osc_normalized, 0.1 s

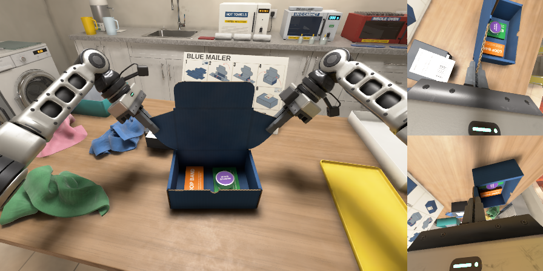R 584 -188 962, -1 58 -82, -100 -2 0, 2. L 582 139 961, -1 -57 -82, -100 1 0, 2. Base. Camera 127 0 1271, 80 0 -59, 0 -100 0

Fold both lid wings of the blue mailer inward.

[-0.040, 0.004, 0.000, 0.000, -0.006, -0.172, 1.00, -0.039, -0.007, -0.003, 0.000, 0.000, 0.166, 1.00, 0.000, 0.000, 0.000]
